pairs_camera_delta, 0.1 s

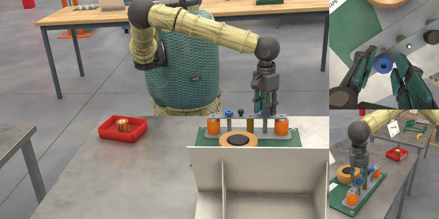R 367 0 1385, 9 89 45, -50 -35 80, 38. Camera 754, -10 -89 -44

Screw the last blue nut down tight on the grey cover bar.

position x=+1 y=+0 z=+0 rotation rx=-2.6 ry=-23.6 rz=-11.7 grip=+6
